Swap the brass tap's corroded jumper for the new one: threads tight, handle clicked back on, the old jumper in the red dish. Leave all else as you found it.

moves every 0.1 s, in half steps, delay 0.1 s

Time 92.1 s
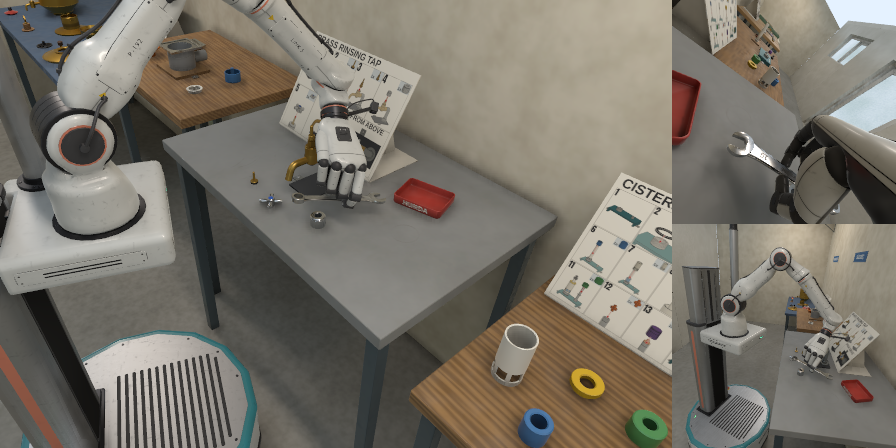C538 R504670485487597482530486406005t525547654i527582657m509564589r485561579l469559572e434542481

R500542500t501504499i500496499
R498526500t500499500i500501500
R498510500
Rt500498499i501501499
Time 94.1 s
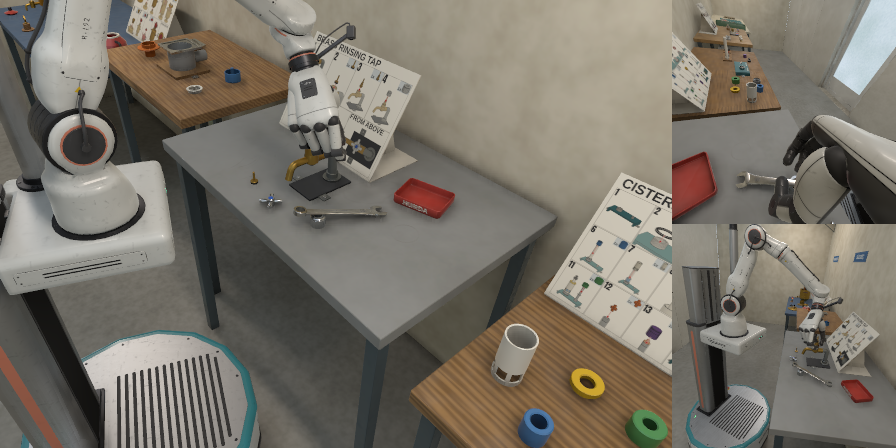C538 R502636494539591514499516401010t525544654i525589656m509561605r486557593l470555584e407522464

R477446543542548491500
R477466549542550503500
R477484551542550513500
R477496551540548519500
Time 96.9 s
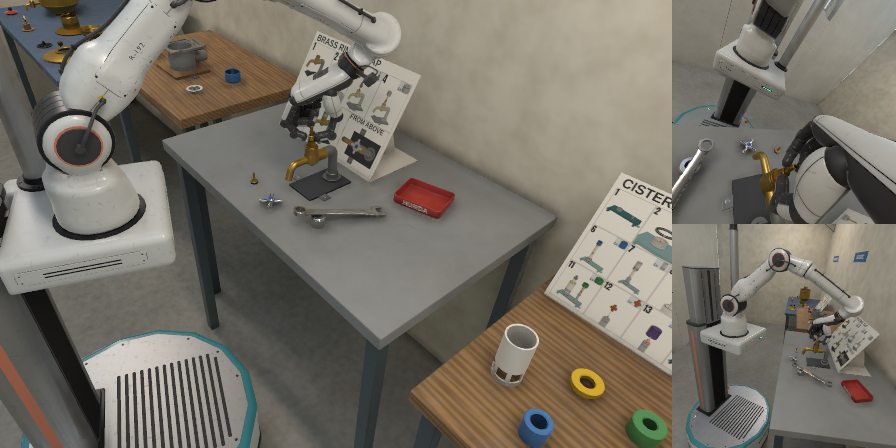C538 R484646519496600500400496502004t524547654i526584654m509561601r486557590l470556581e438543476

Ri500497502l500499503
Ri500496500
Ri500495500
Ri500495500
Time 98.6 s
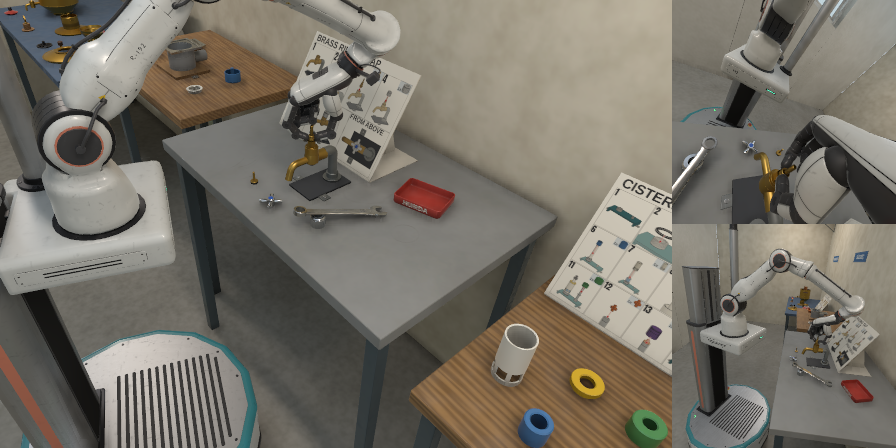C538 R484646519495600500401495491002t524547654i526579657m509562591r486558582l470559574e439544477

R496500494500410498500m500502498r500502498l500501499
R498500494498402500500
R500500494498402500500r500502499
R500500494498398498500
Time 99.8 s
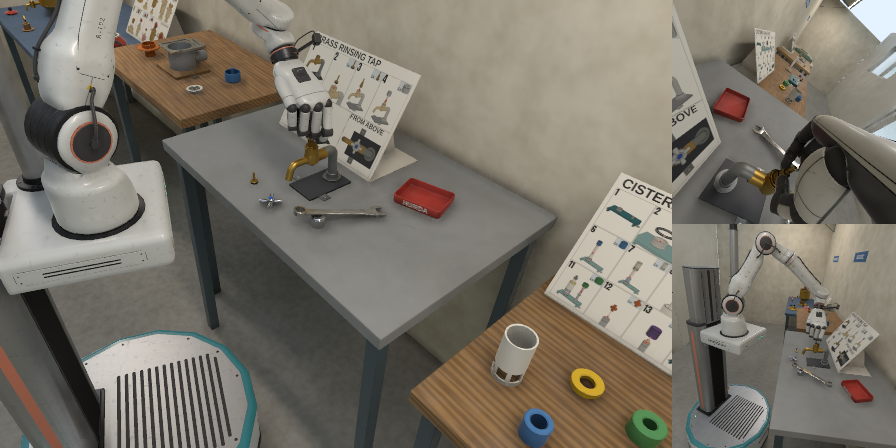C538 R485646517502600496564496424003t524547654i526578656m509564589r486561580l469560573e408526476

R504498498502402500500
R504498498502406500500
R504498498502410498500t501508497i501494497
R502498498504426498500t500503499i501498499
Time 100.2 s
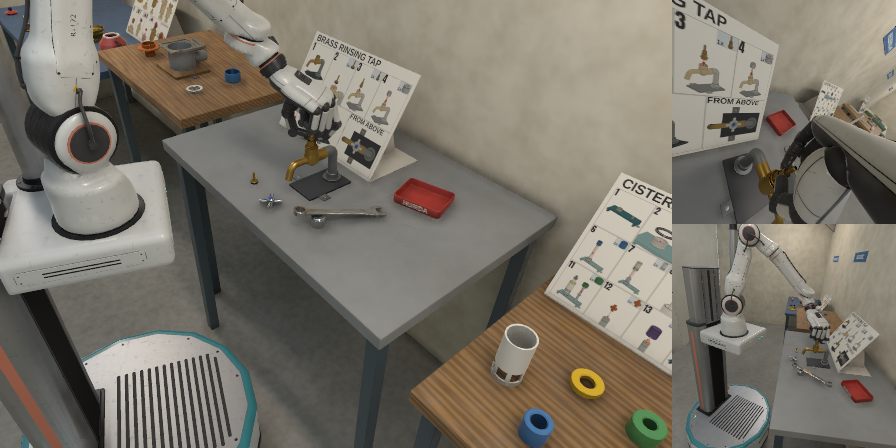C538 R486646518504600498599496487003t525547654i526578656m509564589r486561580l469560573e397519461

R502498498504444500500t499500500i500501500
R502498496504468500500t499498500i500501500
R502498496502488500500t499498500i500502500
R502498496502500500500t499497500i500502500
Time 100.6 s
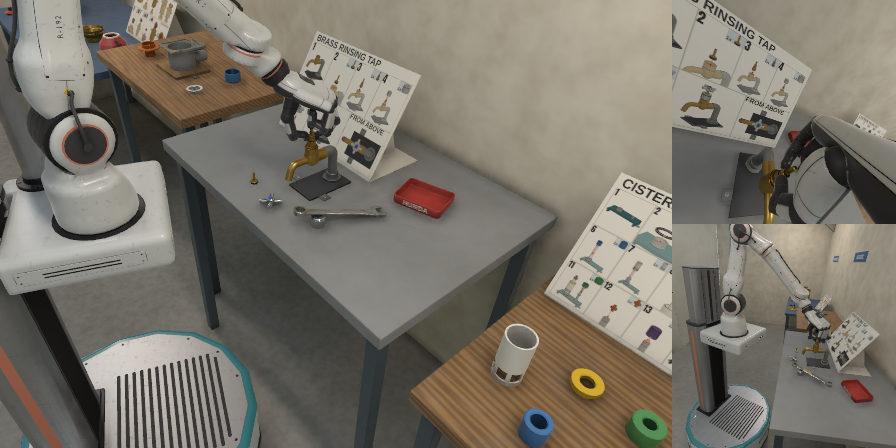C538 R486646518504600501597496524005t526546654i526580657m509564589r486561580l469560573e393517453

Rt499495500i499505499m500500501r500500501l500500501
Rt499494501i499508500m500499507r500500504l500500504
Rt499497501i499507500m500497510r500497508l501497507
Rt500501500m500498511r500498505l502495506
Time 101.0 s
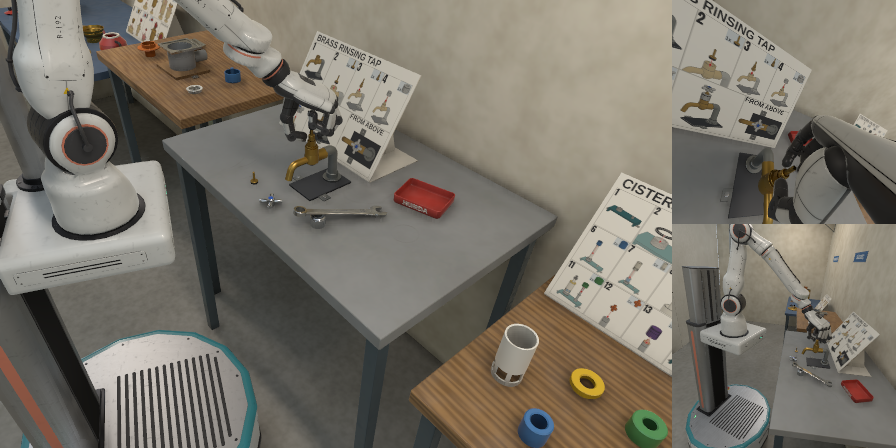C538 R486646518504600501597496523013t524540655i525587656m509563594r486561583l469560575e393517453

R500498498500510500500t500504500m499500508r500497507l501497505
R500498496500530500500t500504500m499501505r500498506l501498504
R498500496500552500500m500500503l500500503
R498500498500574498500m500500502r500500503l500500502
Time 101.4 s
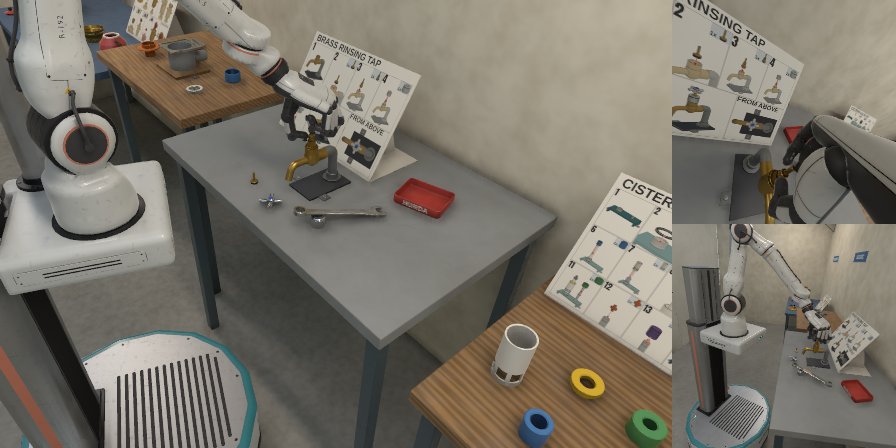C538 R486646517504600501600496508011t524543655i525589657m509562604r486557592l470555582e393517454

R498498498500588498500l500501502
R498498498498596500500
R496500496498598502500
R496502498498602502500t501501499
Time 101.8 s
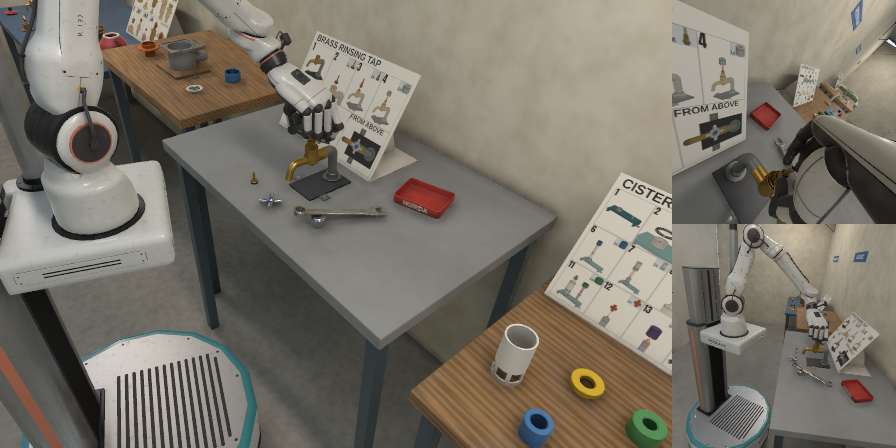C538 R486645517505600499583496445011t524543655i525589657m509562605r486557594l470556585e400520465

R496502498498600502500t501502499
R496502498498600504500
R496502498500600504500
R496502500500600502500
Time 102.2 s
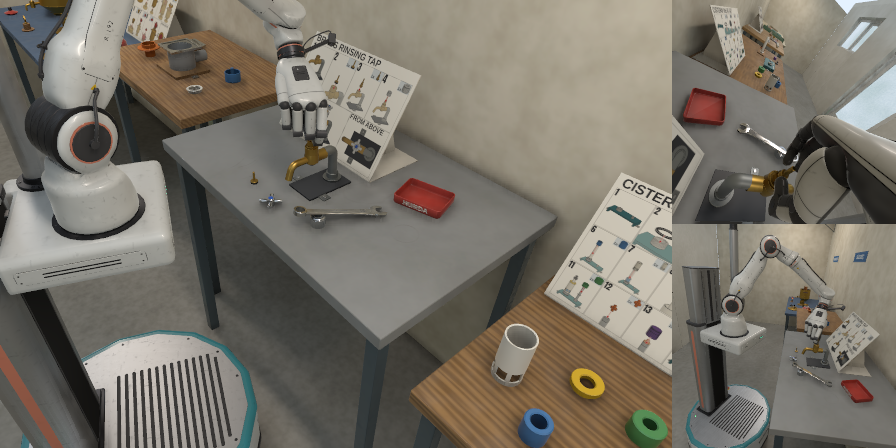C538 R485646517502600496523496403010t524544655i525589657m509562605r486557594l470556585e412529480

R496502500500600502500
R496502502502600504500
R498502500502602502500t500499500i500496500
R498500500502602502500i500495500
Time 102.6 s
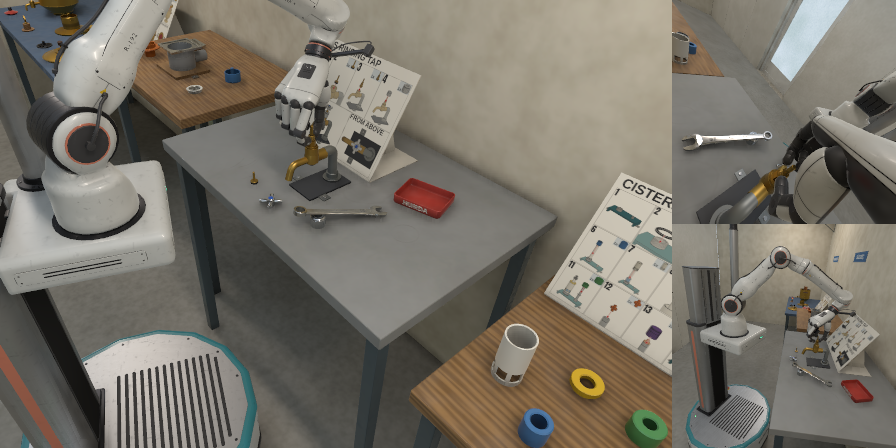C538 R484646518499600496450496414010t525545654i525589657m509562605r486557594l470556585e427540487

R498500500502600502500i500495500
R500498500504598502500i501495500
R500498500504594502500i501495500
R500496500504576500500i501495500
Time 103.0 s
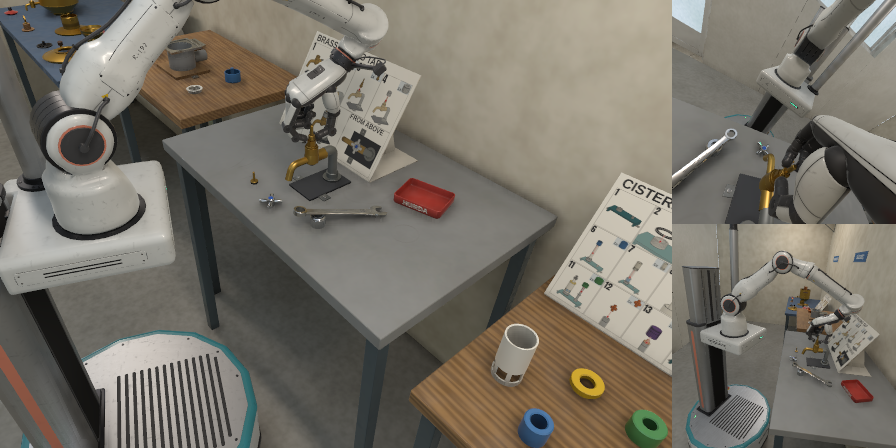C538 R484646518496600498405496470008t524544654i526583657m509562605r486557594l470556585e437545482

R500496500504552500500i500495500
R500496498504526500500i500495500
R500496498504502500500t500502500i500499499
R498496498504476500500t500505499i500497498m500500499r500500499l501500499
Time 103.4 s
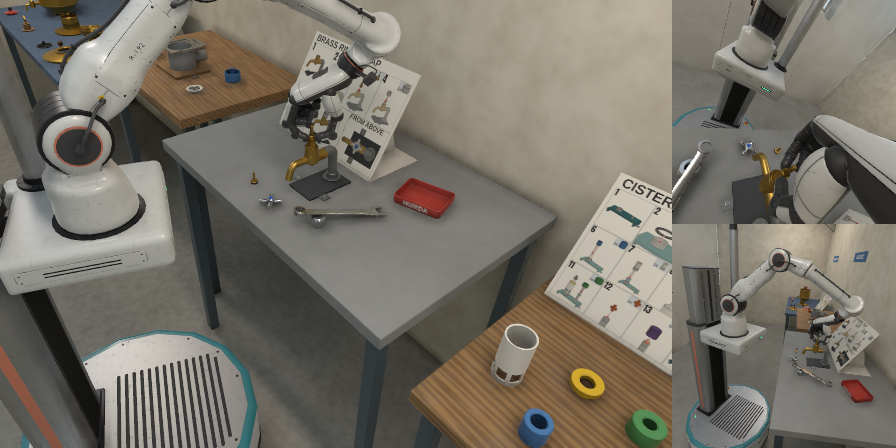C538 R484646519495600499400495502006t525544655i526579658m509561605r486557594l470556585e438543476

R498498498502452500500t500507498i501494496m500500496r500500496l501500496
R498500496500426500500t501510496i502491495m500500495
R498500496500406500500m500500495r500500496l501501496
R500500496498400498500m500500495r500500496l501501496
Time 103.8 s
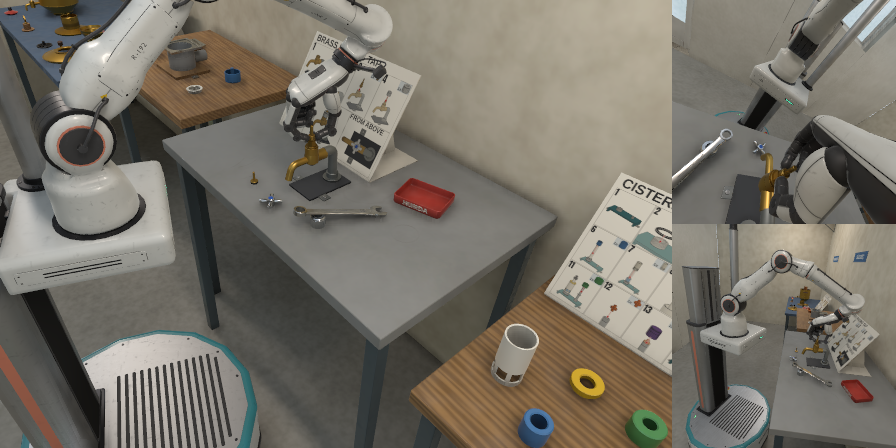C538 R484646518496600500408496461005t524544655i526580657m509562601r486557590l470556581e437544480

R500500496498398498500m500500496r500500496
R500498494498396500500m500500496r499501496l500501497
R502498494496398500500i501492496m500500496r499501496l500501497
R502498496496398498500m500500496r500501496l500501497
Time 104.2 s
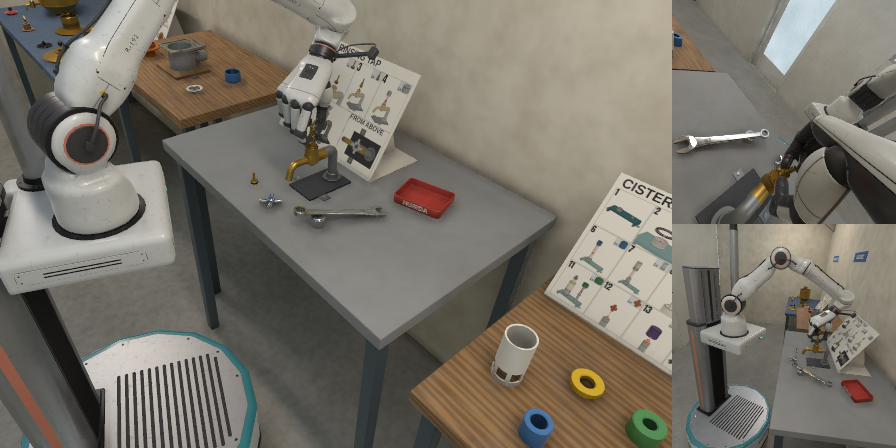C538 R484646517498600498461497408005t524544655i526579657m509562595r486558585l470558577e428541486

R502498496498400498500m500501496r500501496l500501497
R504498496500400498500
R504498496500398498500m500502498r499502498l500501498
R504498496498400498500
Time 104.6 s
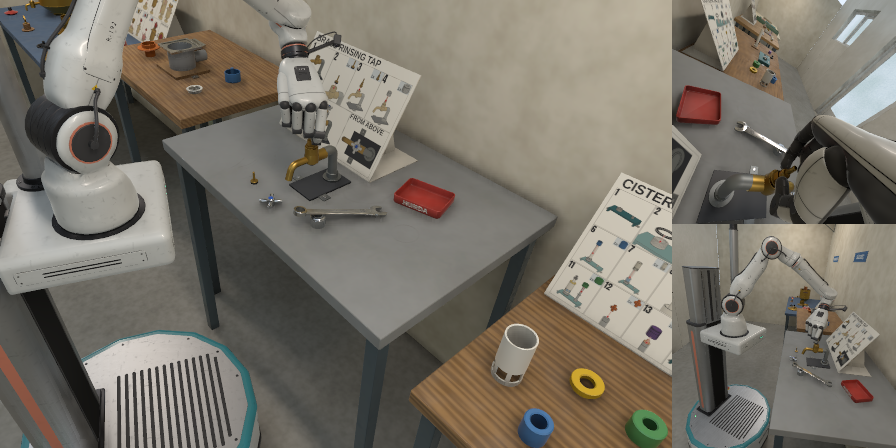C538 R485646517501600497535497406005t523544655i526579657m509563590r486558581l469559573e414530481

R504496498498400498500
R504498498500402498500m500500499r500502499
R504498498502404498500
R502498498502408500500
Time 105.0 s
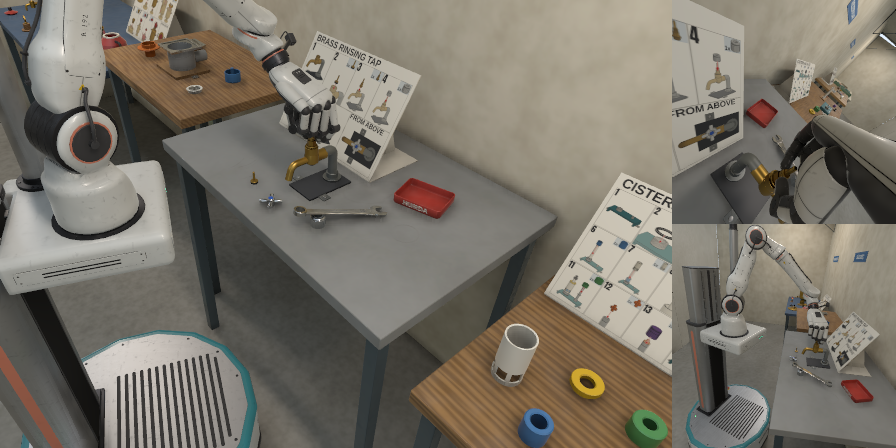C538 R486646517503600498590496456006t523544655i526579657m509564589r486561579l469559572e402521467

R502498498502414500500t502508497i501495497
R500498498502428498500t500503499i500498499
R500498498502444498500t499500500i500501500r500499500
R500498498502468498500t499498500i500501500
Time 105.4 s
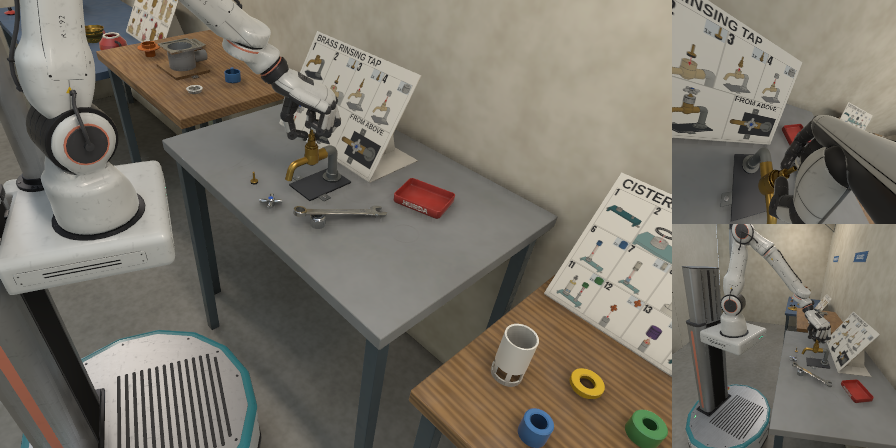C538 R486646518504600500599496515006t524544655i526579657m509564589r486561579l469559572e394517455

Rt499497500i500502500
Rt500496500i500503500
Rt500495500i499506500m500500502r500500501l500499501
Rt501499500i499508500m500499508r500498506l501498505
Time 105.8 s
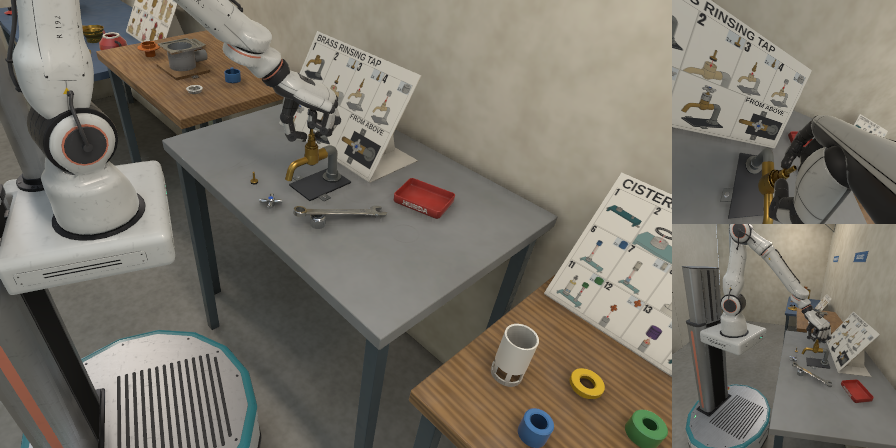C538 R486646518504600501597495523011t523540655i526582657m509564589r486560580l469559572e393517453

Rt501503500m500499508r500498505l500498504
Rt501505500m500500509r500498509l501498508
R500498496500512500500m500500508r500499507l500499505
R500498496500532500500t500502500m500499507r500499506l500500504
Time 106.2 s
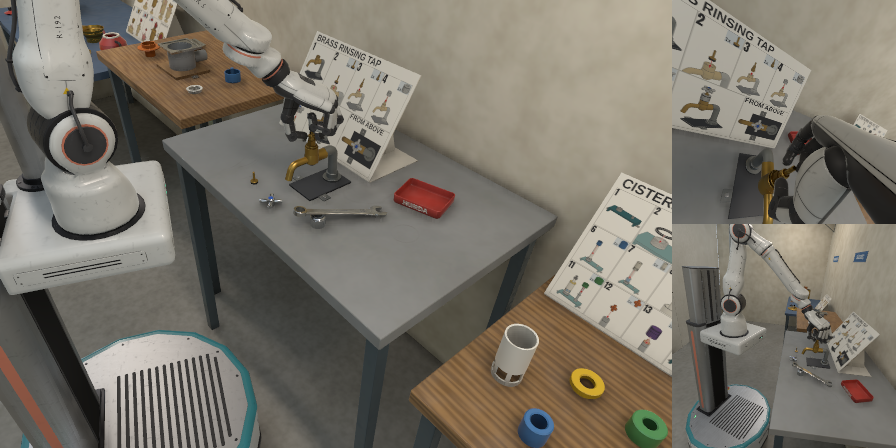C538 R486646518505600502597495522012t524543655i525589657m509563599r486557588l469556580e393517453

R498498498500556500500m500500503l501500502
R498500498500576500500m500500502r500500503l501500502
R498500496498588500500l501500502
R498500496498594500500l500499502
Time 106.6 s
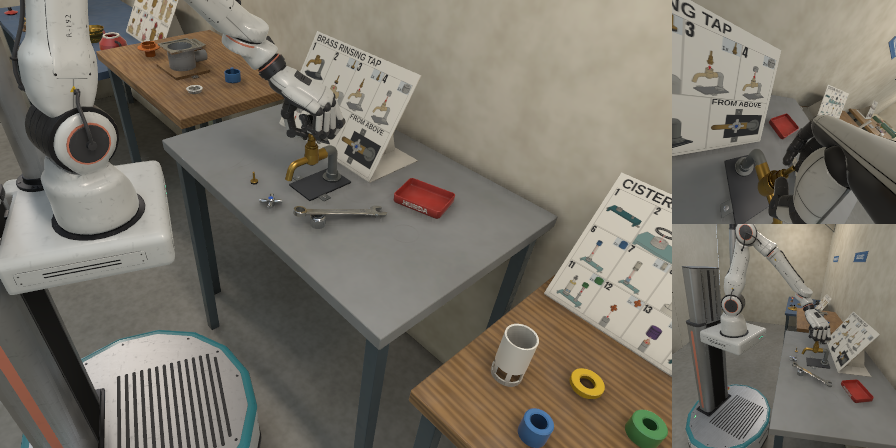C538 R486646517505600501597496477011t524543655i525590657m509562605r486557593l470556583e396518458

R496500498498598502500t501501500
R496500498498600502500t501502499
R496502498498602502500
R496502500498600504500t501502499
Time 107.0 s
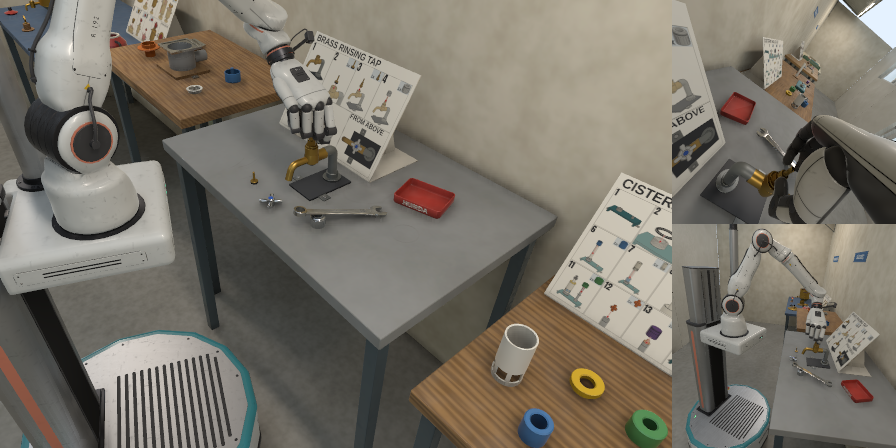C538 R485645517504600498556496417011t524543655i525590657m509562605r486557594l469555584e406524473

R496502500500600504500
R496502500500600502500t501502500
R496502500500602502500t500501500
R496502500500600504500
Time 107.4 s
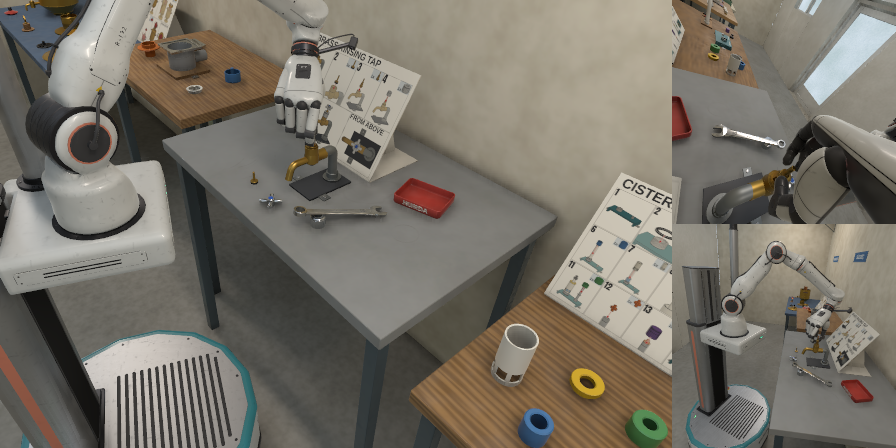C538 R484645517501600496484496401010t525545654i525590657m509562605r486557594l469555585e420535485

R498502500502600504500t499499500i500495500
R498502500502602502500t500499500
R498500500502602500500t500499500i501494499
R500498500504602500500i501494499
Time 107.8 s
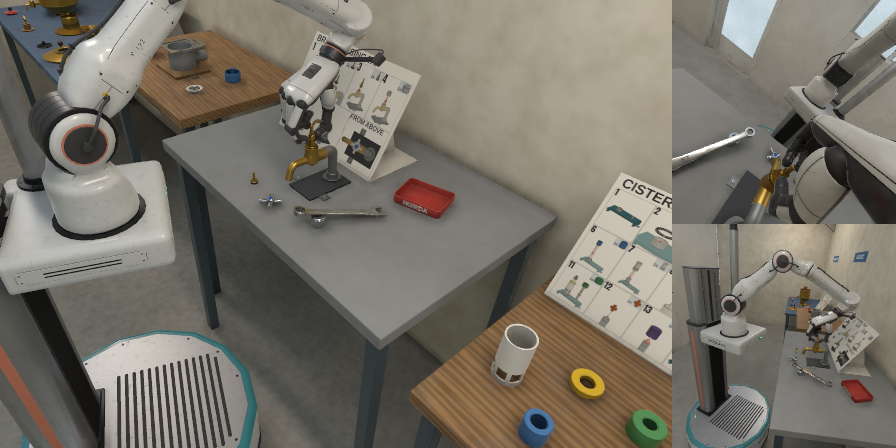C538 R484646518497600496421496439009t524544654i525586657m509562605r486557594l469555585e433544485

R500496500504592502500i501495500
R500496500504574502500i500495500
R500496500504550500500i500495500
R500498498504524500500t500501500i500499500
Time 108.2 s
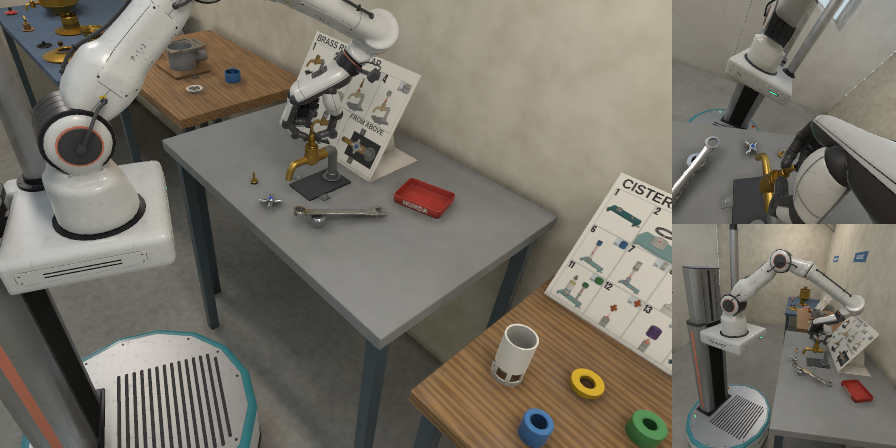C538 R484646519495600498400495496006t524544654i526580657m509562605r486557594l469555585e438544478

R500498498504500500500t500504499i500498498m500500499r500500499l501500499
R500498498504474500500t500507498i501495497m500500496r500500496l501501497
R498498496502448500500t500508497i501493496m500499495l501501496
R498498496500422500500t500508497m500500495r500500496l501501496
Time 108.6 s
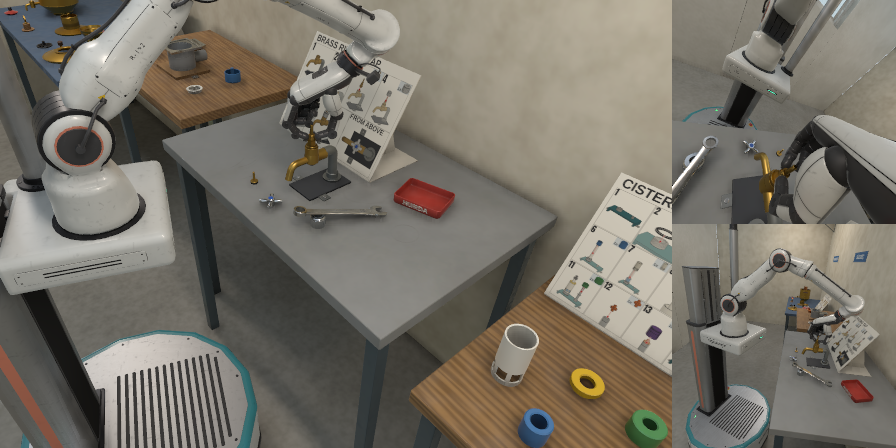C538 R484646518495600500401495489004t525545655i526580657m509562602r486557592l470556582e438543477

R498498496500406498500t501509497i502492496m500500495r500500496l501501496
R498498496498400498500m500500496r500500496
R500498494498398500500m500500496r499501496l500501497
R502498494496400500500m500500496r499501496l500501497
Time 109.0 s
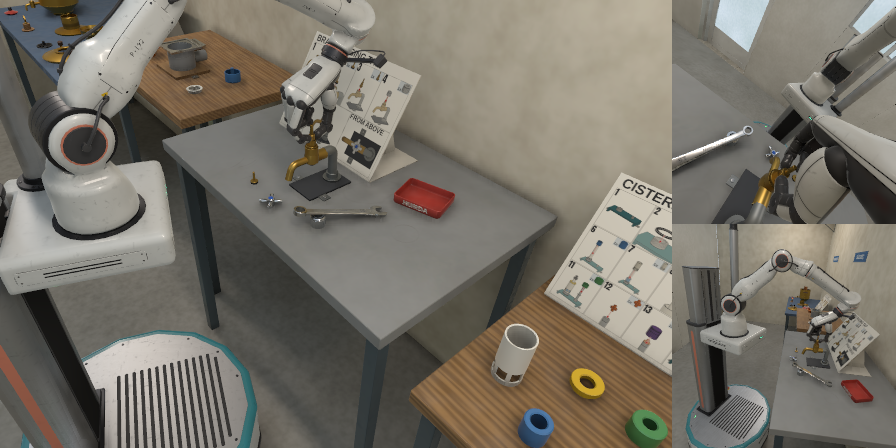C538 R484646518497600499431497428004t525546655i527579657m509562596r486557587l470557578e433543484

R502498494496398498500m500500496r500501496l500501497
R502498494498400498500m500500496r500501496l500501497
R504498494498400500500
R504498494498400498500m500501497r499502498l500501498
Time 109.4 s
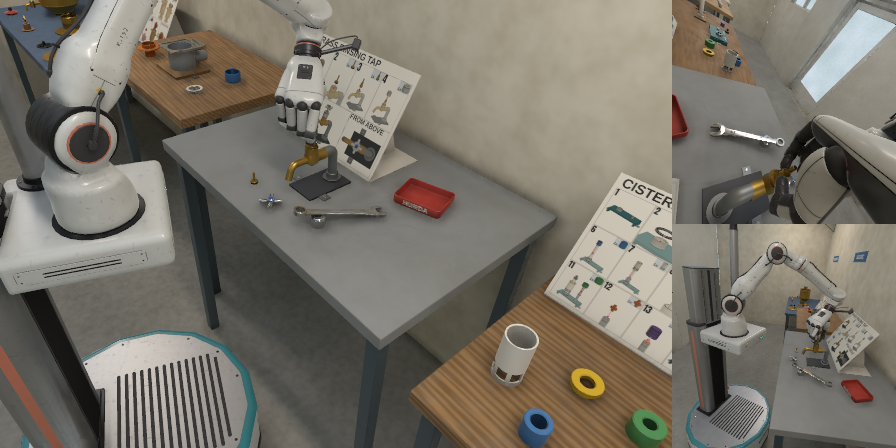C538 R484646517499600497499497400004t524545655i527579657m509562591r486558582l469559574e421536485

R504496496500402498500
R504496496500402498500
R504498498500400498500t503509496m500501500r500502499
R504498498500400498500i500495497
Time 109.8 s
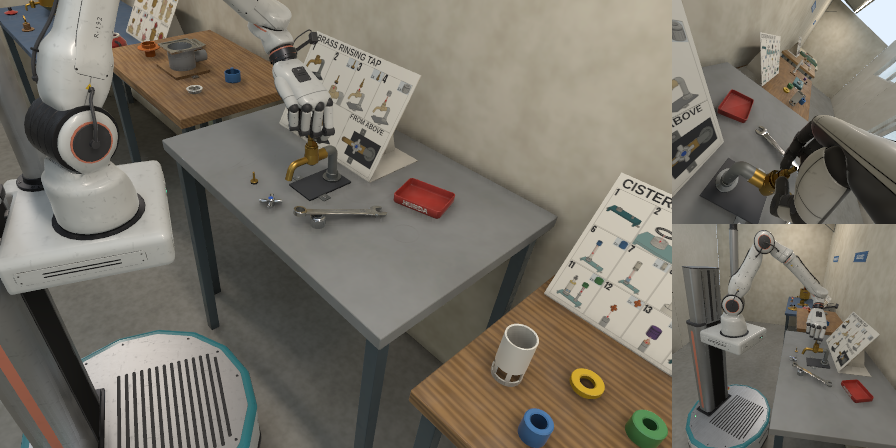C538 R485646517502600497568496427004t523545655i527577656m509563589r486560580l469559572e407525475

R504498498500402498500
R502498498502406498500
R502498498502414500500t502507497i501497498
R502498498502430500500t500502499i500499499
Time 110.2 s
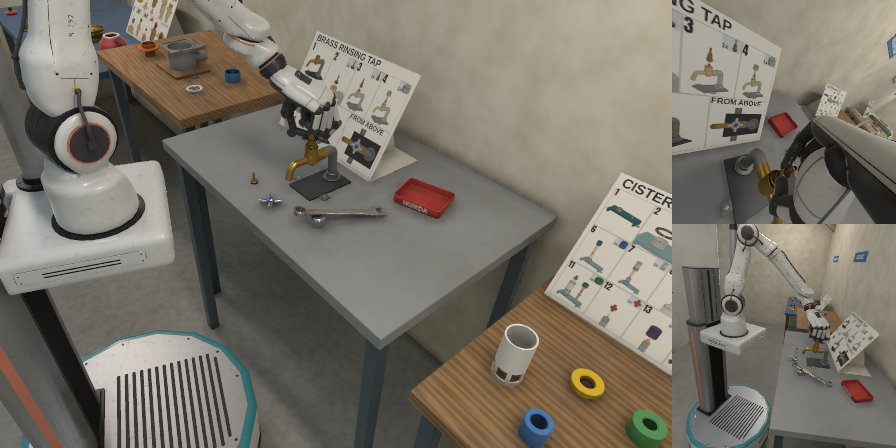C538 R486646518504600499600496491005t524545655i526578656m509564589r486561580l469559572e397518459

R502498498504450498500t499499500i500500501
R502496496504474498500t499498500i500501500
Rt499497500i500502500
Rt500497500i500502499
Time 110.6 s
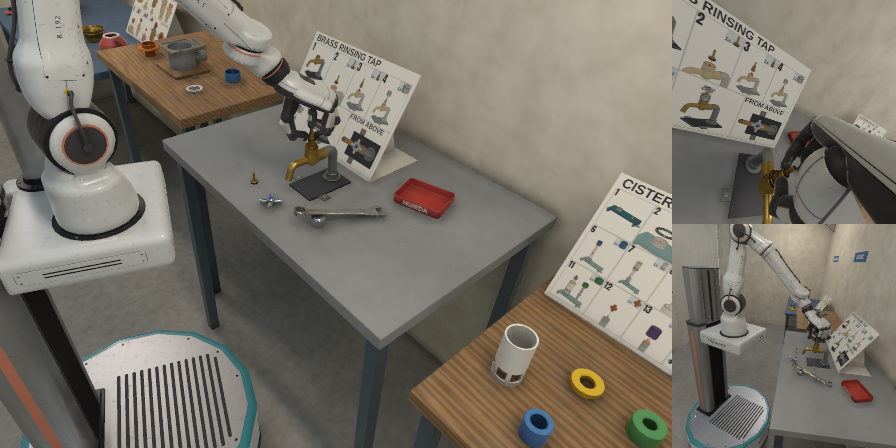C538 R486645518504600501597496523007t524543655i526579656m509564589r486561580l469559572e393517453

R500498498t500496500i499508500m500499503r500499502l500499502
Rt500499500i498509500m500499508r500496505l500498505
Rt500502500i499507501m499499508r500497509l501496506
Rt501504500m499500509r500500506l501498507
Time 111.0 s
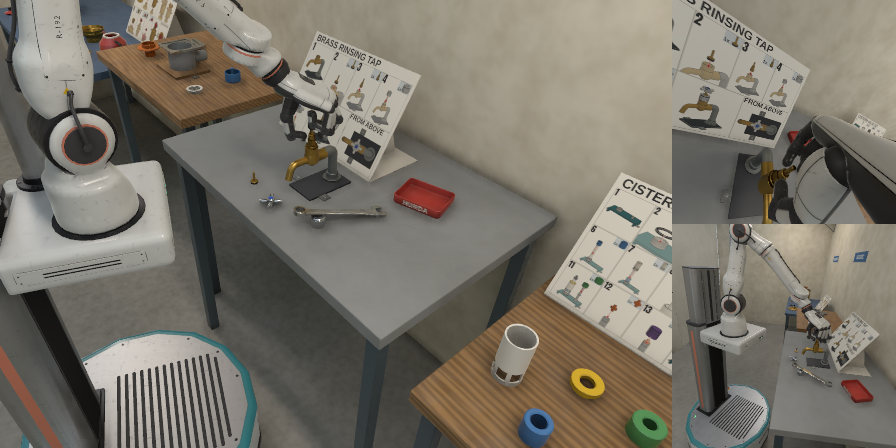C538 R486645518504600502597495522014t524540655i525588656m509563595r486558584l469558576e393517453

R500498498500516500500m500499508r500500504
R500498498500538500500t500502500m500500503r500500503l500501504
R498500498500562500500m500500503r500500503l501500503
R498500496500582500500m500500503r500500503
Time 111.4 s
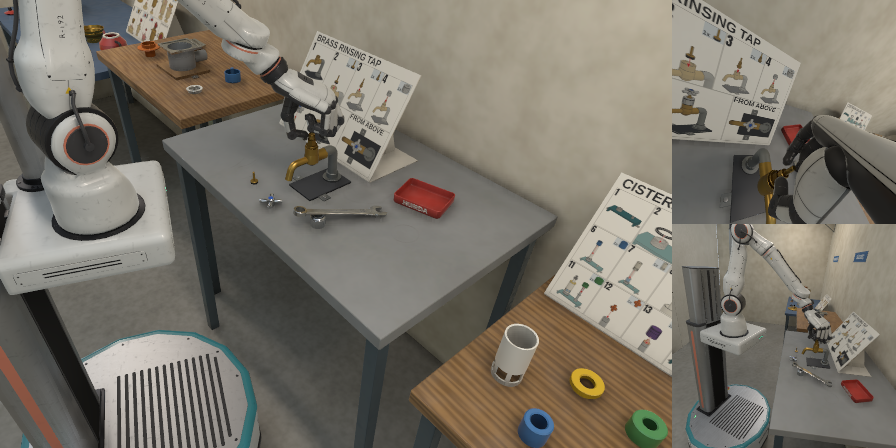C538 R486645518504600501600496503011t524543655i525589657m509562602r486558590l469556582e393517454

R498498496498592500500m500500503r500500503
R496500498498598500500r500499502l500499501
R496500498498600502500
R496502498498598502500t501502500
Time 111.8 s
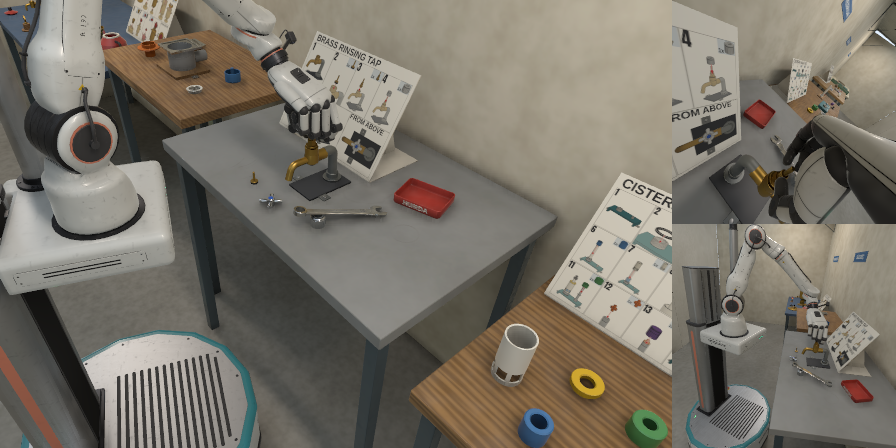C538 R486645517505600499578496438011t524543655i525590657m509562605r486557593l470555584e401521467

R496502498498600502500
R496502500498602504500t501502499
R496502500500602504500
R496502500500600502500
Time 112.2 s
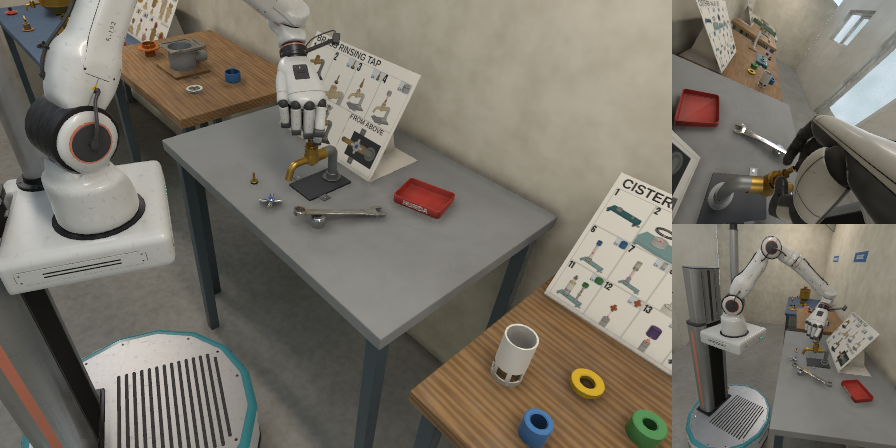C538 R485645517502600496516496401010t525545655i525590657m509562605r486557594l469555584e414530481

R496502500500600502500
R496502500502600502500t500499500i500499500
R498500500502600502500i501495500
R498500500502600502500
